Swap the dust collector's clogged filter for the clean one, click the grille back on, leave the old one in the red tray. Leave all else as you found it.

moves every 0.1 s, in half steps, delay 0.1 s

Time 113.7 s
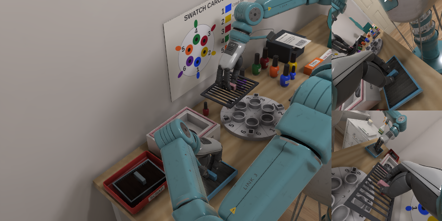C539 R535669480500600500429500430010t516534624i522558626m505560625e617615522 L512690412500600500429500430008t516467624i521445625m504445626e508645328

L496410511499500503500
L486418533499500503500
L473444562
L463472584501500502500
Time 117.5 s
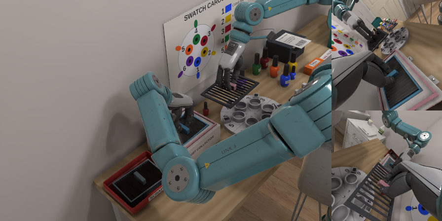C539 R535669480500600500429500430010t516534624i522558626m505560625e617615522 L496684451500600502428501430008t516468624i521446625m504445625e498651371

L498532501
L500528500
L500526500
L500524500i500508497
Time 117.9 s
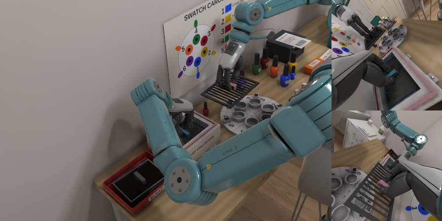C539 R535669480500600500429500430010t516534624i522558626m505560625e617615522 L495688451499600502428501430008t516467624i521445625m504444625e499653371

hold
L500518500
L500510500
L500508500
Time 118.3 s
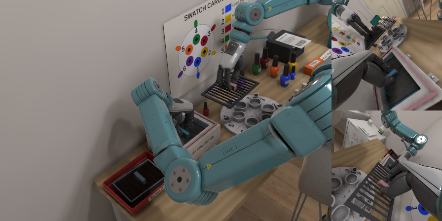C539 R535669480500600500428500430010t516534624i522558626m505560625e617615522 L495688452499600502428500430008t516467624i522445625m504444625e499652371

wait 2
Lt500494499i499504499m500502500
L500506500t501500500i500501500m500501500
L500504500t500501500i500499500m500499500
Lt500502500i500498500m500498500
L500502500t500502500i500497500m500497500
L502498499t500503500i500497500m500497500
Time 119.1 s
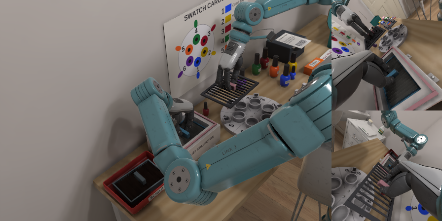C539 R535669480500600500429500430010t516534624i522558626m505560625e617615522 L495688452499600502428501430010t516469624i522444625m504443625e499652371

L502490499t500510500i500488500m500489500
L500478500t499511500i500487500m500487500
L497456499t499507500
L498438496t499501500
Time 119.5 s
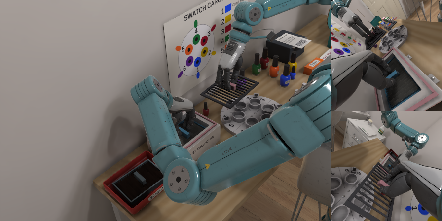C539 R535669480500600500429500430010t516534624i522558626m505560625e617615522 L496685452499600502428501430032t516478624i522432625m504431626e498651371

L493420490i499498500
R499500498 L484416479
R493500494 L464438455497500499500
R481502487 L448468433
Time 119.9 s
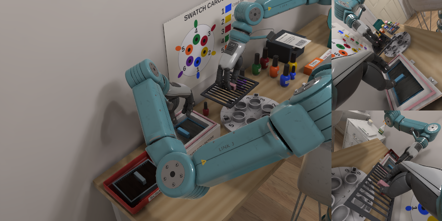C539 R535669480500600500429500430010t516534624i522558626m505560625e617615522 L494670449499600502428501430034t515478624i521429625m504428626e494646371

R464502474501502502500 L436486421
R450502461500502504500 L435492419
R434504451500502504500 L435494419
R424506442500502504500 L435494419
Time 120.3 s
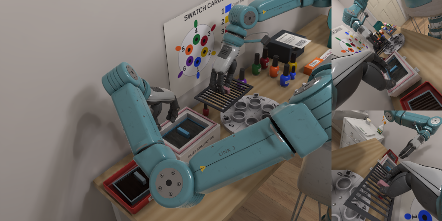C539 R528670475499600500428499431010t516534624i522558626m505560625e610615519 L482665434500600501428501430034t515478624i521429625m504428626e492641360

R418506438501502506500 L435494419
R417504436499502507500 L439492422497500499500
R419504437499502507500 L446492432
R421506441 L455494443e495470474
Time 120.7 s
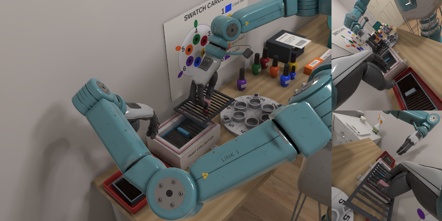C539 R509671461495600499427496432010t516534624i522558626m505560625e591617504 L467664415500600501428501430034t515478624i521429625m504428626e491635350

R431510448500502504500 L469496459e495474478
R444516459500502504500 L480498474
R468522477500502504500 L491500489
R485522491
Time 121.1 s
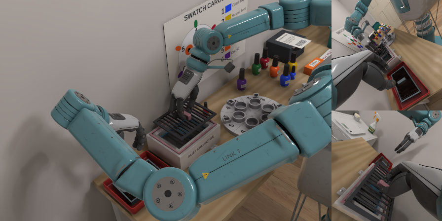C539 R496673452493600499427494432010t516534624i522558626m505560625e583619494 L461663408500600500428501430034t515478624i521429625m504428626e490632347

R497514499
hold
hold
R500504500
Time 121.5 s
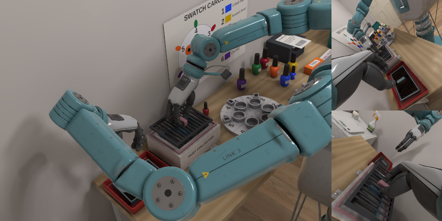C539 R494676450492600499426493433010t516534624i522558626m505560625e582621491 L461663407500600500428500430034t515478624i521429625m504428626e490632347

R501510502
R501514502
R500514500
R500512500
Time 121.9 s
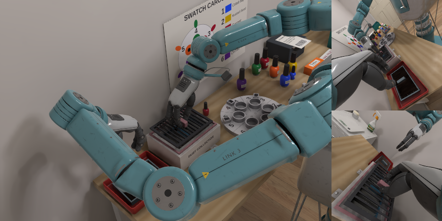C539 R495678451492600499426493433010t516534624i522558626m505560625e582622491 L461663408500600500428500430034t515478624i521429625m504428626e490632347

R500510500
R503508501
R506504499
R508502499
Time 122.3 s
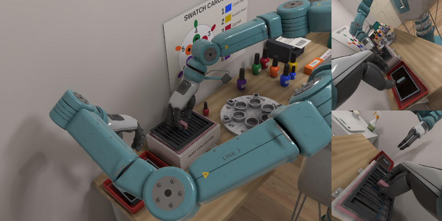C539 R495680451492600499426493433010t516534624i522558626m505560625e582623491 L461663408500600500428500430034t515478624i521429625m504428626e490632347

R506500499
R503502501498500496500
R500504500499500492500
R497508499500500491500
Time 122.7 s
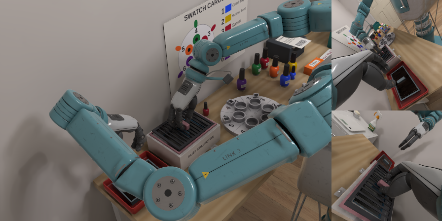C539 R496681451493600499426494433010t516534624i522559626m505560625e582624491 L461663408500600500428500430034t515478624i521429625m504428626e490632347

R496510500501500493500t502508498i499492497m500499500
R498510501500500496500
R498510501
R498516501
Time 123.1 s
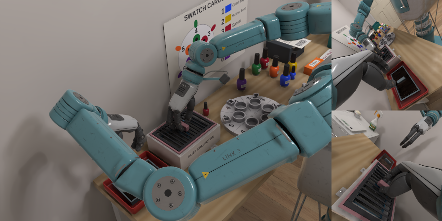C539 R495682450498600499426497433010t516534624i521558625m505560625e580624488 L461663408500600500428500430034t515478624i521429625m504428626e490632347

R500524500
R501530502
R502534504t501510497i499495499m500498499
R502536504
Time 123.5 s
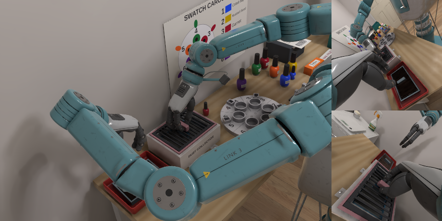C539 R495682450497600498426496433010t515533624i521557625m505559625e580625487 L461663407500600500428500430034t515478624i521429625m504428626e490632347

hold
R502524504503498497500
R502514504
R502504504
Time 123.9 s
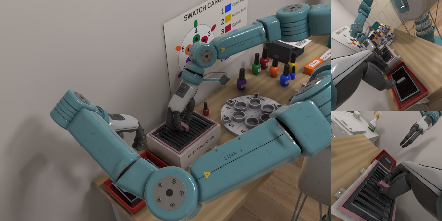C539 R495682450497600498426496433010t515532624i521556625m504558624e580625487 L461663407500600500428500430034t515478624i521429625m504428626e490632347

R502496504
hold
R501496502
hold
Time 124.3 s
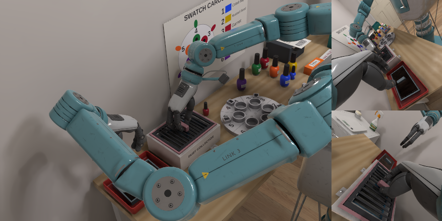C539 R495682450498600499426498432010t515534624i521558626m504559625e580624488 L461663408500600500428500430034t515478624i521429625m504428626e490632347

hold
R500498500t500506499i500495498
R500500500t500502500i500498500m500499500
Rt500499500i500501500m500501500
R501496502i500501500m500502500
R501486502t500498500i500502500m500502500
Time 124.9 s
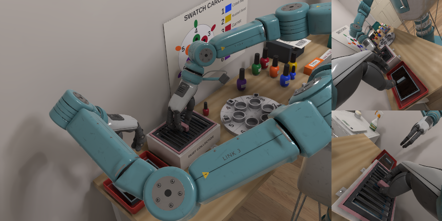C539 R495682450498600499426498432012t515533625i521559626m504561625e580624488 L461663408500600500428500430034t515478624i521429625m504428626e490632347

R500474500t500498500i500502500m500503500
R500452500t500494500i500507500m500505500
R503430501t500489500i500512499m500511500
R520420515501498497500t500487500i500514499m500513500
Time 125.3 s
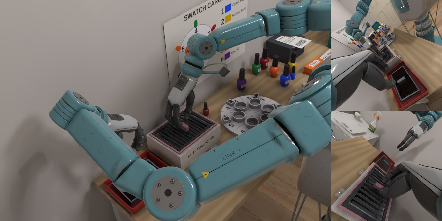C539 R495674451498600499426498432020t515529624i521564626m504565625e580621489 L461663408500600500428500430034t515478624i521429625m504428626e490632347

R540422530501496497500m500509500
R554440542501496497500i500505500
R555462545
R543478533499498498500
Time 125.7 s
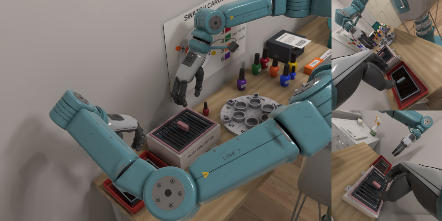C539 R504660457499600500428499431043t515518624i521576625m504576625e585612499 L461663408500600500428500430034t515478624i521429625m504428626e490632347

R527488521
R513494510
hold
hold
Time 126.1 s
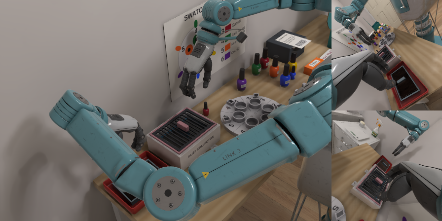C539 R509657461500600500428500430043t515518624i521577625m504576625e591610506 L461663408500600500428500430034t515478624i521429625m504428626e490632347

hold
hold
hold
hold
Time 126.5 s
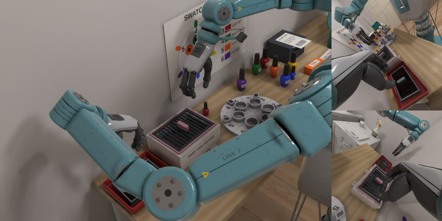C539 R509657461500600500428500430043t515518624i521577625m504576625e591610506 L461663408500600500428500430034t515478624i521429625m504428626e490632347

hold
hold
hold
hold
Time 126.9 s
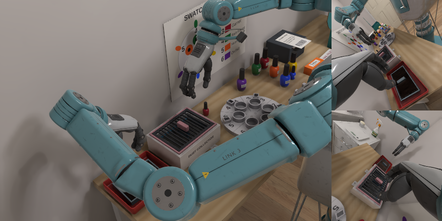C539 R509657461500600500428500430043t515518624i521577625m504576625e591610506 L461663408500600500428500430034t515478624i521429625m504428626e490632347

done
